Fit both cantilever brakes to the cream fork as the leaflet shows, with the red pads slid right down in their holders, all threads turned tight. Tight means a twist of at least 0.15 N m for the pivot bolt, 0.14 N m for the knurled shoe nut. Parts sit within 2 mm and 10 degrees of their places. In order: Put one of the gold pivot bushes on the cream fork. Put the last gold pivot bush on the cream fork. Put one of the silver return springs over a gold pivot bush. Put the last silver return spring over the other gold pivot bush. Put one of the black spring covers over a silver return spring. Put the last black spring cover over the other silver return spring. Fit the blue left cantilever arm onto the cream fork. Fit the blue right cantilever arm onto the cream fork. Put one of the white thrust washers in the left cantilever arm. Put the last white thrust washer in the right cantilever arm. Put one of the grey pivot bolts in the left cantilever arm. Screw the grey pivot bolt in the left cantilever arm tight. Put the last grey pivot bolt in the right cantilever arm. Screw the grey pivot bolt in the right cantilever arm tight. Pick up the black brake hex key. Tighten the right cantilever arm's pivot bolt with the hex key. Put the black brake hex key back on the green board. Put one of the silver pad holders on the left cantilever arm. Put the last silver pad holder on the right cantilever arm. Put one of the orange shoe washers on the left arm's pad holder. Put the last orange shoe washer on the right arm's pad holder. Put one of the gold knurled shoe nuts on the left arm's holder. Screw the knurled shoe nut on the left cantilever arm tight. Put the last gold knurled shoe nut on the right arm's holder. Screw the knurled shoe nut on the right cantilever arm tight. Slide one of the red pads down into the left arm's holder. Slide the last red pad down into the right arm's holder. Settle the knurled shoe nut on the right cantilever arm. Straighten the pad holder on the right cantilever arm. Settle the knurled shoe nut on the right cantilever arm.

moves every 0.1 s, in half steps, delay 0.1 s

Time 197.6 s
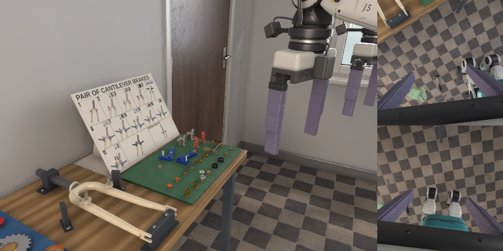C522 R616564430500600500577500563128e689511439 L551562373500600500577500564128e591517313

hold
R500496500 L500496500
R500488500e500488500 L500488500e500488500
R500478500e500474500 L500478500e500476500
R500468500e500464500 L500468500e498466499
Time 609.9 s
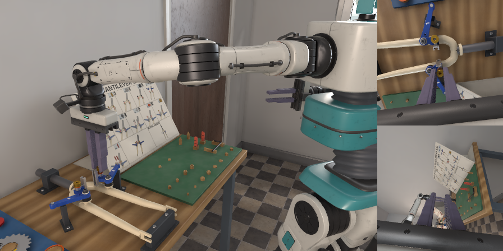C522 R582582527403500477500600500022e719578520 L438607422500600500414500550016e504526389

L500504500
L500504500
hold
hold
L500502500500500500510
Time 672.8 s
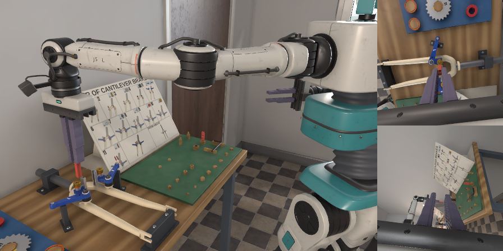C522 R582582527403500477500600500022e719578521 L429592407500600500414500550009e503528390

L504502508
L504502508500502500500
L504504511
L504504511500502500500
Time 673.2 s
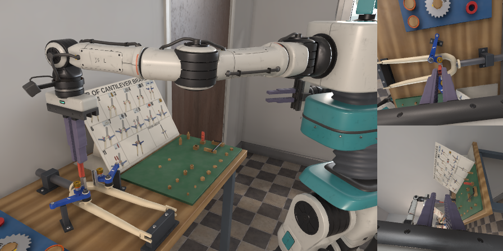C522 R582582527403500477500600500022e719578521 L431593409500600500414500551009e503528390

L504504505
L502504501
L500504500
L500504500
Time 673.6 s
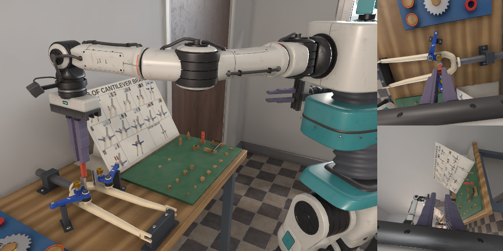C522 R582582527403500477500600500022e719578521 L431594410500600500415500552009e503528389

L500504500
L500504500
L500504500
L500504500
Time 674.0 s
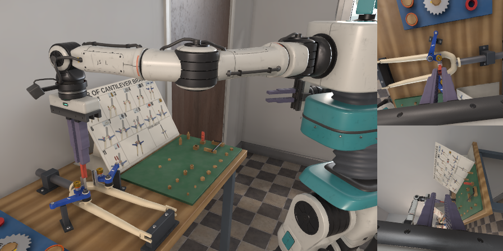C522 R582582527403500477500600500022e719578521 L431595410500600499415500552009e503528389

L500506500
L500510500
L500512500
L500510500
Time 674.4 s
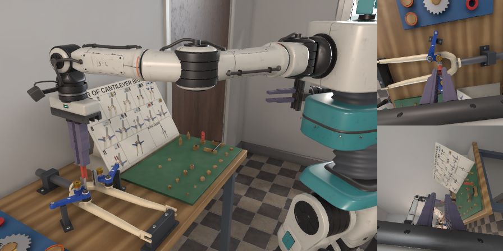C522 R582582527403500477500600500022e719578521 L431597410500600499415500552009e503529389

L500510500
L500512500
L500512500
L500510500
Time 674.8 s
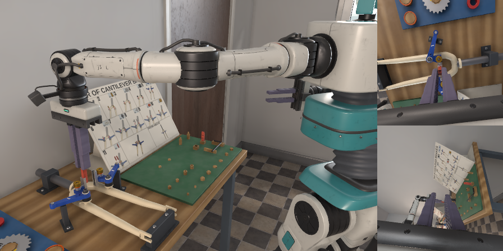C522 R582582527403500477500600500022e719578521 L431599410500600499415500552009e503529389

L500510500
L500512500
L500512500
L500510500
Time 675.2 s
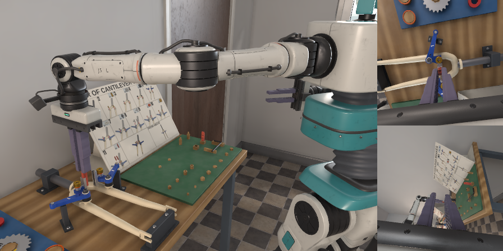C522 R582582527403500477500600500022e719578521 L431601410500600500415500552009e503529389

L500510500
L500510500
L499512502
L500512500
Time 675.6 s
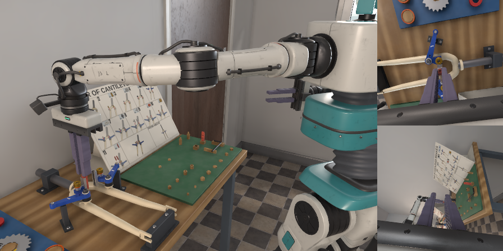C522 R582582527403500477500600500022e719578521 L431604410500600500415500552009e503529390

L500508500
hold
hold
L500500500500502500515
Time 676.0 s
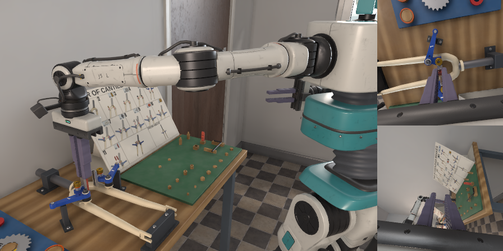C522 R582582527403500477500600500022e719578521 L431606410500600500415500552009e503529390

hold
hold
hold
hold
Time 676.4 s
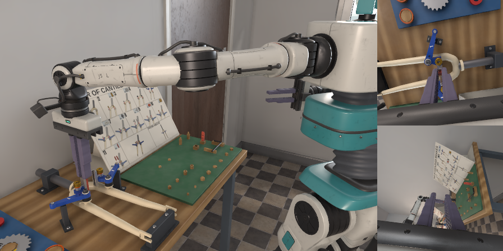C522 R582582527403500477500600500022e719578521 L431606410500600499415500553019e503529390

hold
L500498500
L503488502500502500500e504506498
L508476509500510500500
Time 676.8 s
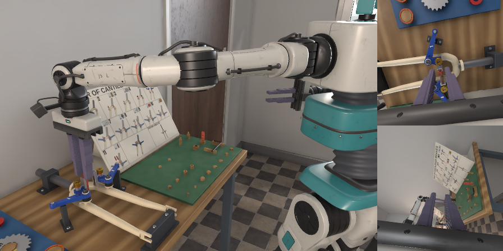C522 R582582527403500477500600500022e719578521 L432605411500600499415500553024e503530389

L526474532500526500500
L547482554500542500500
L561488575501556498500
L572494588501564498500
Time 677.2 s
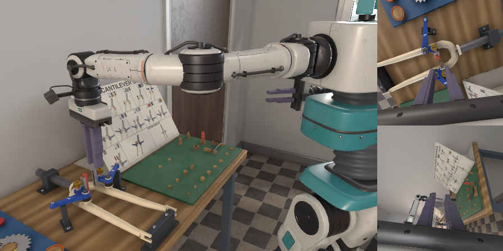C522 R582582527403500477500600500022e719578521 L441600422500600500435500576024e506529385

L577500594501570498500
L578502593501576498500e497502500
L579502595501582498500e492506511
L579504595500586497500e485502521
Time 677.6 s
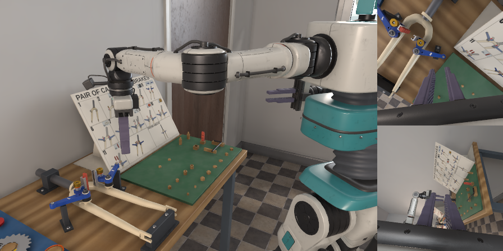C522 R582582527403500477500600500022e719578521 L458600443499600500488500599024e506529385

L577508594500588497500e477500528
L577510594501590498500e475502537
L577510594501592498500
L577510594501592498500
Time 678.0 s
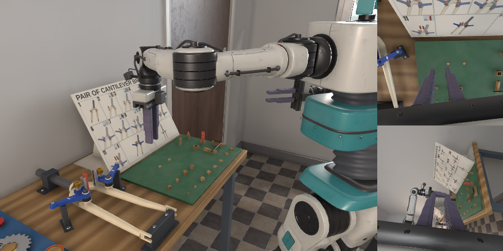C522 R582582527403500477500600500022e719578521 L473602461500600500547500588024e503529390

L577510594501590498500
L577512591500588500500
L577514591500586500500
L576514593501582498500
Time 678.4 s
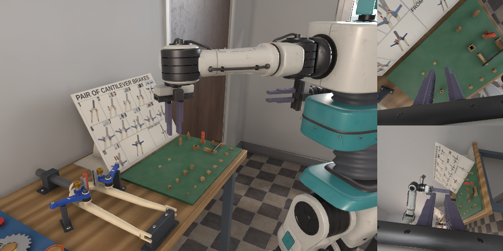C522 R582582527403500477500600500022e719578521 L492605484499600499596501530024e494530410

L576516593501576498500e477504595
L575520590501572498500e487504602
L570522587501566498500e494504600
L565526577500558500500
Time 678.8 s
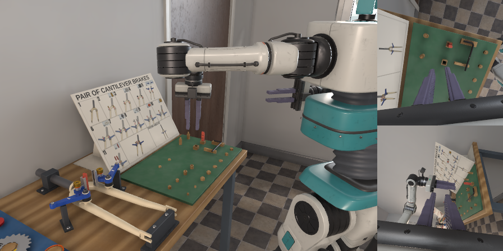C522 R582582527403500477500600500022e719578521 L509609504500600499597500474024e491531432

L546524556502544501500
L526522532503532500500
L512512514503516500500
L504504505501504498500
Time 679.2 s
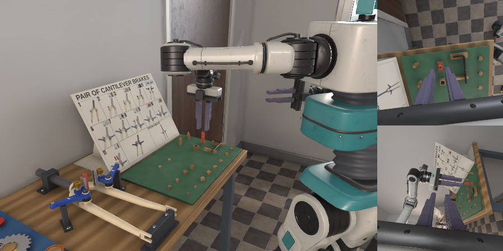C522 R582582527403500477500600500022e719578521 L516613513500600500587500450024e492533443

L500500500
hold
hold
hold
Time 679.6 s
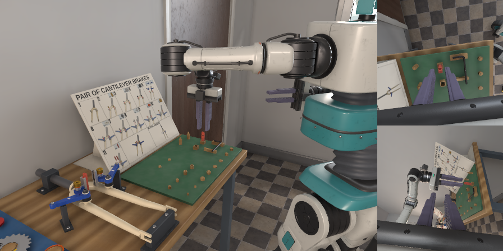C522 R582582527403500477500600500022e719578521 L516613513500600500587500450024e492533443

L500510500
L501520498
L501520498
L500512500
L500506500
